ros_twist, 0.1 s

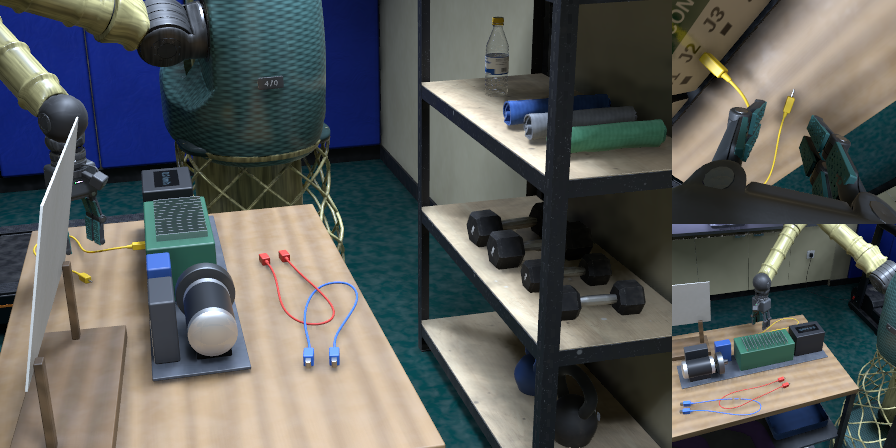R 593 -478 883, -1 -1 -100, 43 -90 0, 56. Base. Camera 2350 -498 1530, -90 27 -35, 30 95 -3

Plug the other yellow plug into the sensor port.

twist: {linear: {x: 0.006, y: -0.014, z: -0.008}, angular: {x: -0.02, y: 0.00, z: -0.15}}
gripper: {position: 0.056}
cmd_vel: {linear: {x: 0.000, y: 0.000}, angular: {z: 0.00}}
